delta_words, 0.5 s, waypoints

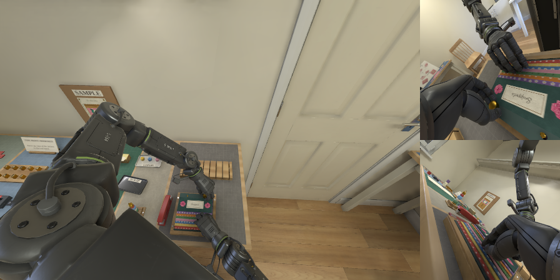R -53 701 214, -43 76 48, -51 -65 57, 0, tips 10 36 102, 18 40 105, 3 42 106, -11 40 102, -23 40 92. L -22 688 318, 0 100 1, -81 -1 58, 15, tips 16 -24 104, 20 -51 104, 5 -52 105, -8 -33 51, -18 -33 46. Base. Head 33 46. Camera 740, 0 72 69, 100 0 0

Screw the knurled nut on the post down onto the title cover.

R down 2 away 1 tipaway 0t500499500i500498498m500497498r500500500l500500500 L right 1 up 1 away 2 ccw 78 tipright 1 open 3t500502500i500498500m500499499r500500499l500500500 B500500500
